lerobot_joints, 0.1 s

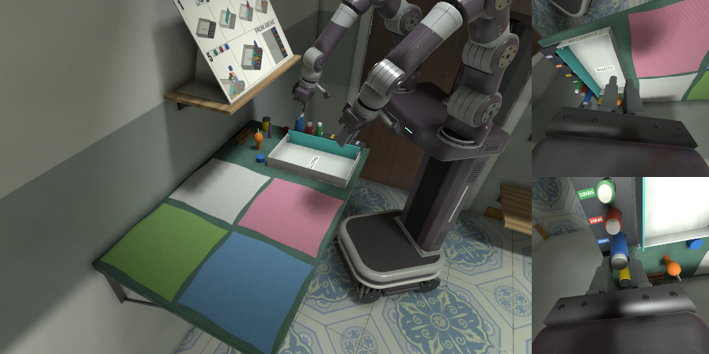R joints -8 21 21 102 -18 29 61, 474 -166 115, 17 -13 -98, 62 79 0, 31. L joints 12 12 11 109 30 47 -96, 441 188 216, 16 -34 -93, 90 45 -1, 15. Torso joints 663. Base. Camera 794 890 704, -13 -76 -64, -98 18 -1
{"right_j1.pos": -7.8, "right_j2.pos": 20.7, "right_j3.pos": 20.9, "right_j4.pos": 101.6, "right_j5.pos": -18.1, "right_j6.pos": 29.0, "right_j7.pos": 61.1, "right_grip.pos": 32, "left_j1.pos": 12.3, "left_j2.pos": 11.7, "left_j3.pos": 10.6, "left_j4.pos": 108.9, "left_j5.pos": 29.7, "left_j6.pos": 47.5, "left_j7.pos": -95.8, "left_grip.pos": 16, "t1.pos": 663.2, "forward.pos": 0.0, "left.pos": 0.0, "turn_left.pos": 0.0}

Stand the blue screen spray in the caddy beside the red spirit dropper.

{"right_j1.pos": -7.2, "right_j2.pos": 21.9, "right_j3.pos": 20.7, "right_j4.pos": 100.9, "right_j5.pos": -16.2, "right_j6.pos": 29.1, "right_j7.pos": 58.9, "right_grip.pos": 29, "left_j1.pos": 12.3, "left_j2.pos": 11.7, "left_j3.pos": 10.6, "left_j4.pos": 108.9, "left_j5.pos": 29.7, "left_j6.pos": 47.5, "left_j7.pos": -95.8, "left_grip.pos": 16, "t1.pos": 663.3, "forward.pos": 0.1, "left.pos": -0.3, "turn_left.pos": 0.0}
